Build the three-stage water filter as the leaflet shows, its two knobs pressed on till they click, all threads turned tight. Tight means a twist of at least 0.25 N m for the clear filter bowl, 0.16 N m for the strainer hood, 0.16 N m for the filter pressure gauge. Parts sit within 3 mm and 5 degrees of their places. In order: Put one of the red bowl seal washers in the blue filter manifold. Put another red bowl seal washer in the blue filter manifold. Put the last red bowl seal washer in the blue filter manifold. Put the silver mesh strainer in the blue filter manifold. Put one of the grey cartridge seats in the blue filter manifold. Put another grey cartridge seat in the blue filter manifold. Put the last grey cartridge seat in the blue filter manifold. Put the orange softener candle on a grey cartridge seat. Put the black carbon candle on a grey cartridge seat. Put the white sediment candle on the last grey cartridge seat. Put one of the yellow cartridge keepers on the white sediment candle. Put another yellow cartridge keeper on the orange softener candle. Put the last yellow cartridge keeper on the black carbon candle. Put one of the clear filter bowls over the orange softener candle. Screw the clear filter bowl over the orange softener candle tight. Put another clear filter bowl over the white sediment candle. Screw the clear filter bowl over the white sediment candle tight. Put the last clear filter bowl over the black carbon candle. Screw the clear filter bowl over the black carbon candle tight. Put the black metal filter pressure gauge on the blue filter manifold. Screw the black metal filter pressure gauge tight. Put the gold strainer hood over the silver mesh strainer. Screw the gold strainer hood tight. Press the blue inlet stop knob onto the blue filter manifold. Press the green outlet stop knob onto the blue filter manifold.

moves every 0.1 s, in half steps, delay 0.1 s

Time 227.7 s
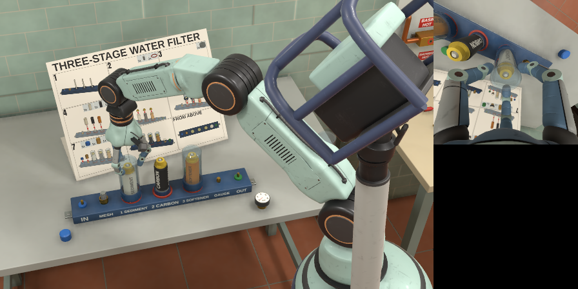C541 R440779549500600500400500503048t500468646i528516646m473518646e509684506

R503500501500604500500m518485492
R503500501500604500500
R500500500501604497500
R500500500499604498500
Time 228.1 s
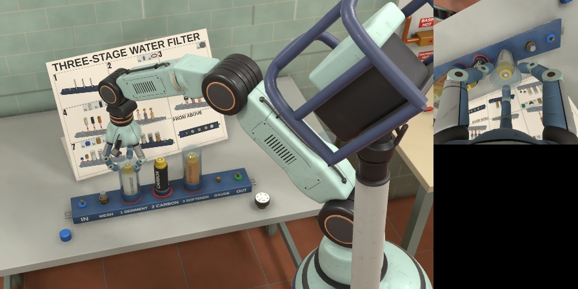C541 R440779549500600500432500573048t500468646i528516646m472517646e509684506

R503500501500602500500
R503500501500604500500
R502500499500604500500
R502500499500602500500
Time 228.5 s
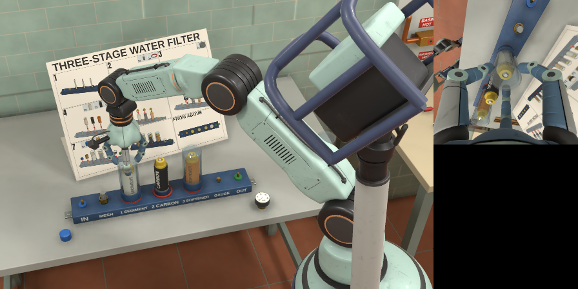C541 R440779549500600500503500600048t500468646i528516646m472517646e509684506

R502500499500604500500
R502500499499604498500
R502500499499604498500i481491493m518484492
R502500499502604499500
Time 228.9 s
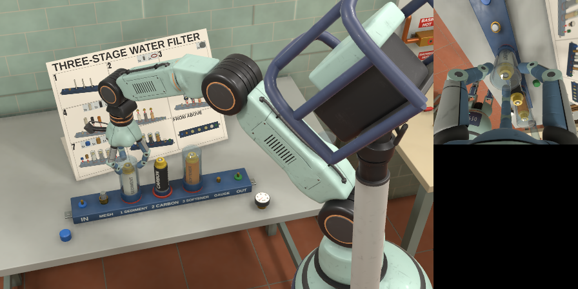C541 R440779549500600499573500569048t500468646i528516646m472517646e509684506

R502500499502602499500
R502500499500602500500
R502500499500604500500
R502500499500596500500
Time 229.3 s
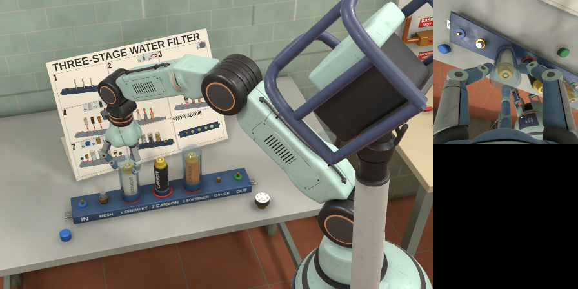C541 R440779549500600500600500498048t500468647i527516646m472516646e509684506

R502500499500560500500
R500500500500520500500
hold
hold
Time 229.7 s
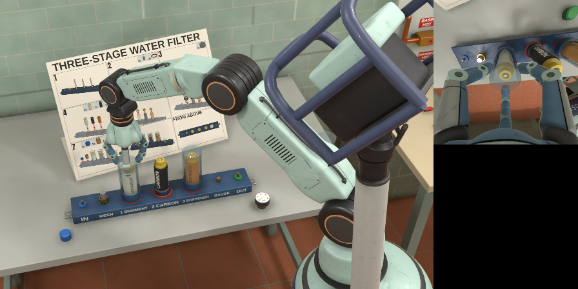C541 R440779549500600500592500462049t500467647i527516646m471516647e509684506

Rt500509497i491495497m510492496
R501498497t500500499i500499500m501500500
R501498497499496498500t500498500i502501500m498501500
R499500498499486498500t500497500i503502500m496502500
R500500500500452500500t500493500i507505500m493504500
R500498500500414500500t500492500i508504500m494504500
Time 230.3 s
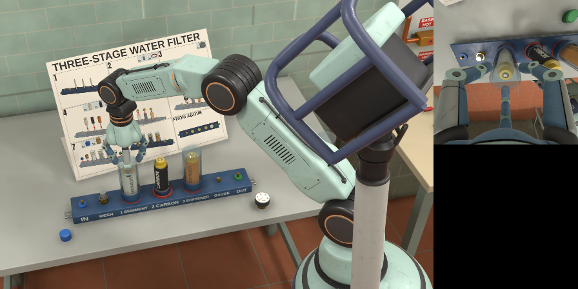C541 R440779549500600500598500478057t500463647i530518646m468518647e509684506

R500498500500396500500t500495500i505503501m497503500
R500500500498394501500t500499500i502501501m499501500
R500500500498394501500
R500502500500394500500
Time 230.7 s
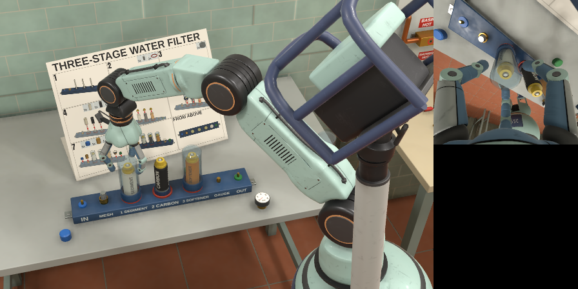C541 R440779549501600500584500554067t500458647i536521647m464520647e509684506

R500500500501394502500
R500500500498394501500
R500500500498394501500
R500502500500396500500
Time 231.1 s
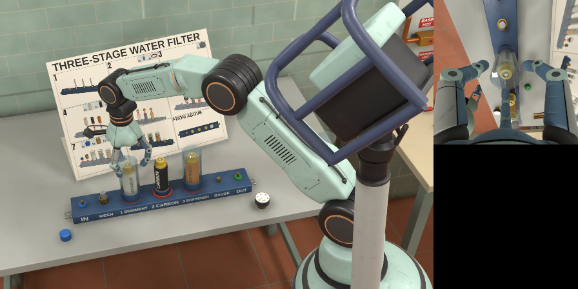C541 R440779549500600500519500598067t500458647i535521647m464520647e509684506

R500500500500396500500
R500500500498400501500
R500500500498440501500
R500500500500478500500
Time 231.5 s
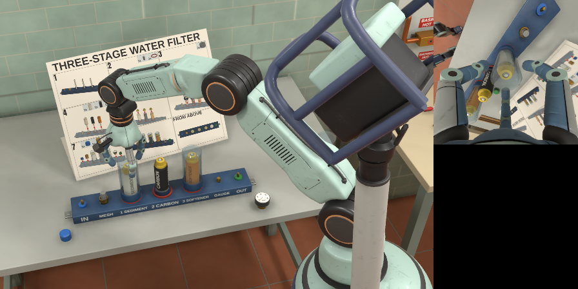C541 R440779549500600500455500589067t500458647i535521647m464520647e509684506

hold
hold
Rt500505500i495497500m505498500
R501500502500502500500
Rt500505500i495497500m505497500
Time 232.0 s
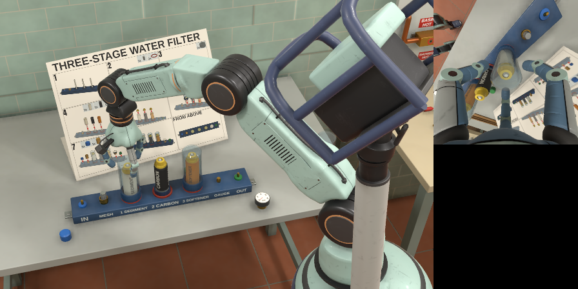C541 R440779549500600500454500589062t500461647i533520647m466520647e509684506

R500500500500504500500t500505500i495497500m504497500
R500500500500508500500t500505500i495497500m504497500
R500500500500516500500t500505500i499499500m505497500
R500500500500540500500t500501500m502499500
